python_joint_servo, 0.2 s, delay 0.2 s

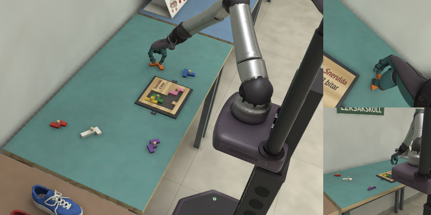R joints 52 59 16 82 -139 -21 94, 564 -328 70, -1 0 -100, 100 5 -1, 18, tips 15 30 125, 24 63 125, 6 64 125, -10 40 66, -22 39 59. Torso joints 799. Base. Camera 37 1152 1256, 22 -69 -69, -91 -39 11
arm.servo_j([0.912, 1.024, 0.282, 1.424, -2.429, -0.364, 1.646])
arm.gripper.move(0.018)
arm.move_thumb(0.015, 0.030, 0.125)
arm.move_index(0.024, 0.063, 0.125)
arm.move_middle(0.006, 0.064, 0.125)
arm.move_ring(-0.010, 0.040, 0.066)
arm.move_little(-0.022, 0.039, 0.059)
torso.move(0.799)
base.move(0.000, 0.000, 0.000)

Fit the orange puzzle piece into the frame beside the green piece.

arm.servo_j([0.863, 1.220, 0.143, 1.030, -2.439, -0.723, 1.520])
arm.gripper.move(0.019)
arm.move_index(0.024, 0.064, 0.125)
arm.move_middle(0.006, 0.064, 0.126)
arm.move_little(-0.021, 0.039, 0.059)
torso.move(0.800)
